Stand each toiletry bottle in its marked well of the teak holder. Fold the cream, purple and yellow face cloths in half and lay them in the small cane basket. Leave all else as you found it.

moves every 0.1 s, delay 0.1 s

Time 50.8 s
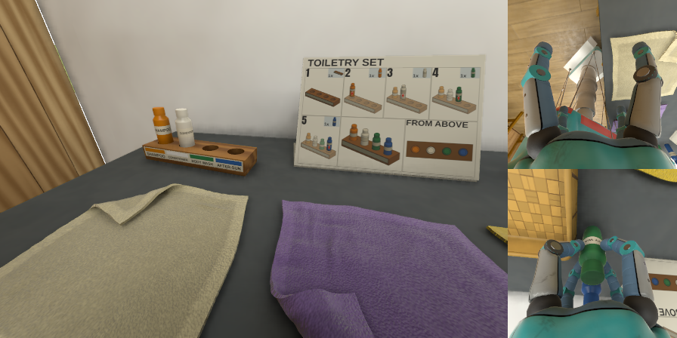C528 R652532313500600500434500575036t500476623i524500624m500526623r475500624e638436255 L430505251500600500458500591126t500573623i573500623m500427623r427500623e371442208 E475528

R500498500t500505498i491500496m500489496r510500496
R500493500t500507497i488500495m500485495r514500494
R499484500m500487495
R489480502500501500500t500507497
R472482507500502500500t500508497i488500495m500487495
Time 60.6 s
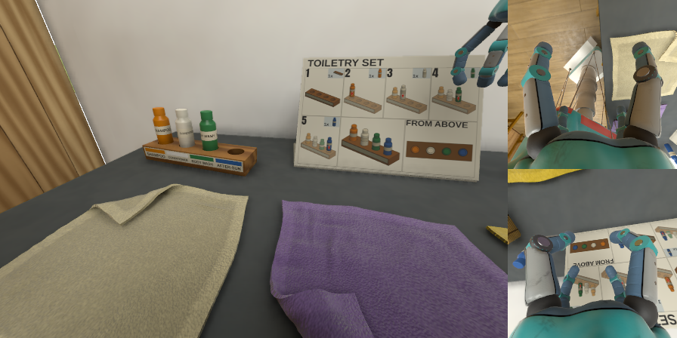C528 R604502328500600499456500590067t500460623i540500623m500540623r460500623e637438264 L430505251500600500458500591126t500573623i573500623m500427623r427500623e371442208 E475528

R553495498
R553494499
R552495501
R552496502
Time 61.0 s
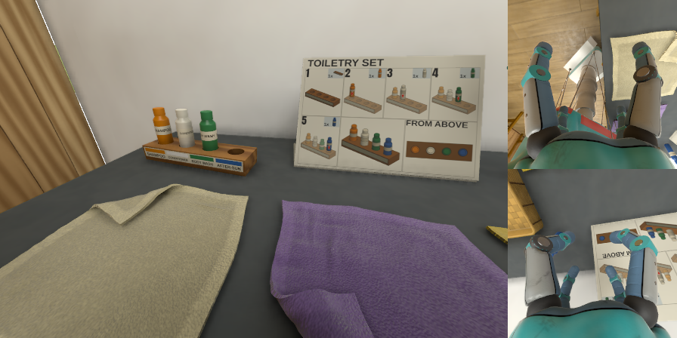C528 R627500328500600500456500590067t500460623i540500623m500540623r460500623e637435257 L430505251500600500458500591126t500573623i573500623m500427623r427500623e371442209 E475528

R551501504
R548507506
R541519509
R533529510
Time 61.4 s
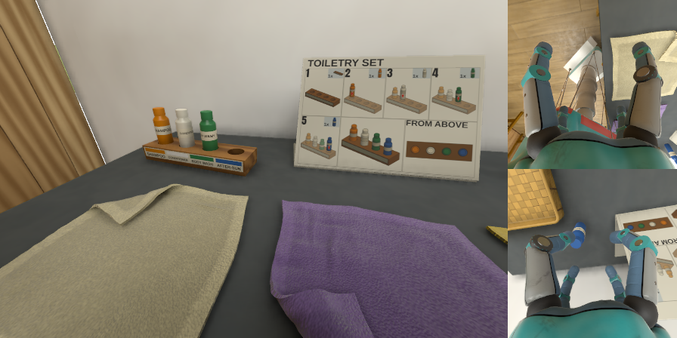C528 R645503330500600500456500590067t500460623i540500623m500540623r460500623e637436258 L430505251500600500458500591126t500573623i573500623m500427623r427500623e371442209 E475528

R523526508
R515517505
R507508502
R502502500501500500500
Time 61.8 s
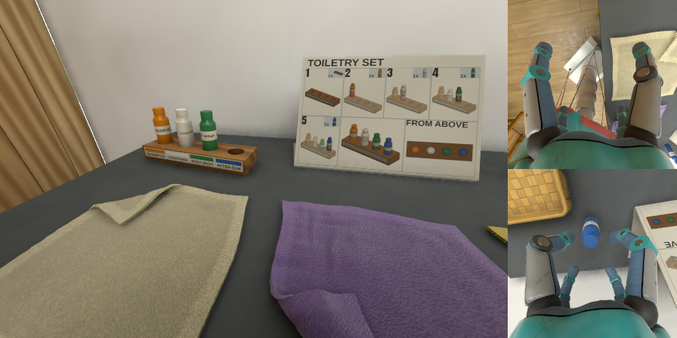C528 R654513333500600499456501590067t500460623i540500623m500540623r460500623e638440265 L430505251500600500458500591126t500573623i573500623m500427623r427500623e371442208 E475528

R501499500
hold
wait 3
R499499500
hold
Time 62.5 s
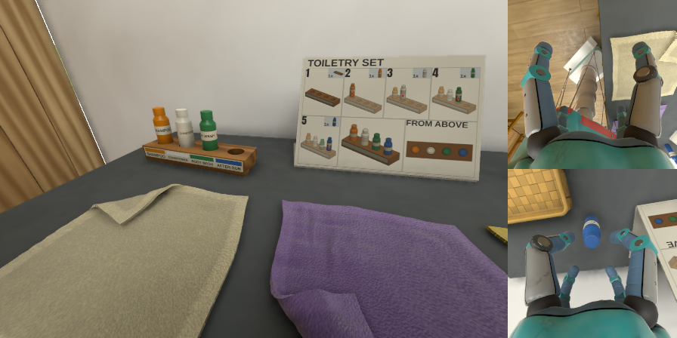C528 R655513333500600500456500590067t500460623i540500623m500540623r460500623e638440265 L430505251500600500458500591126t500573623i573500623m500427623r427500623e371442208 E475528

hold
hold
R500507497t500505500i495500500m500495500r505500500
R499515495
R499521495i495500500m500495500r505500500
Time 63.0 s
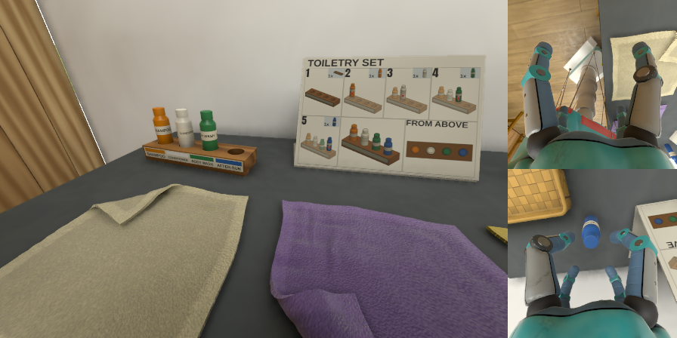C528 R654516333500600500456500590063t500462623i539500623m500539623r461500623e638440265 L430505251500600500458500591126t500573623i573500623m500427623r427500623e371442209 E475528

R500523497t500505500i495500500m500495500r505500500
R501524498t500505500i495500500m500495500r505500500
R500524499t500505500i495500500m500495500r505500500
R500521500t500505500i495500500m500495500r505500500
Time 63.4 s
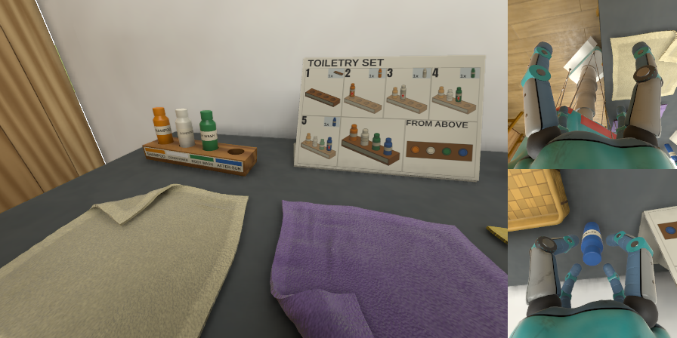C528 R654526331500600500456500590052t500468623i533500623m500533623r467500623e638442268 L430505251500600500458500591126t500573623i573500623m500427623r427500623e371442208 E475528

R500515500t500505500i495500500m500495500r505500500
R501508500t500505500i495500500m500495500r505500500
Rt500504500i495500500m500495500r505500500
Rt500504500i495500500m500495500r505500500
